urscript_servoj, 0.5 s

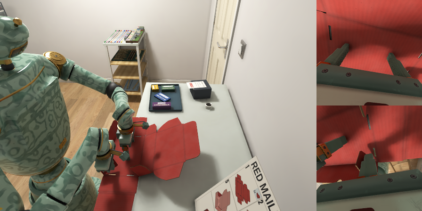R joints 61 35 -60 116 109 -120 109, 421 -106 886, 0 19 -98, 4 -98 -19, 0. L joints 66 11 -67 92 104 -131 119, 465 21 855, 0 0 -100, 3 -100 0, 98. Torso joints 292. Base. Camera 678 -559 1552, -10 80 -60, 99 10 -3
servoj([1.0630, 0.6034, -1.0498, 2.0321, 1.8964, -2.0945, 1.8963]) # right
rq_move(255) # right
servoj([1.1464, 0.1996, -1.1720, 1.6003, 1.8183, -2.2841, 2.0730]) # left
rq_move(27) # left
set_torso([0.292])
set_base([0.000, 0.000, 0.0000])

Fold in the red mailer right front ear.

servoj([1.0342, 0.5391, -1.1011, 2.0864, 1.8548, -2.1102, 2.0084]) # right
rq_move(253) # right
servoj([1.1290, 0.1911, -1.1782, 1.5780, 1.7893, -2.2782, 2.0526]) # left
rq_move(26) # left
set_base([0.000, 0.000, 0.0003])
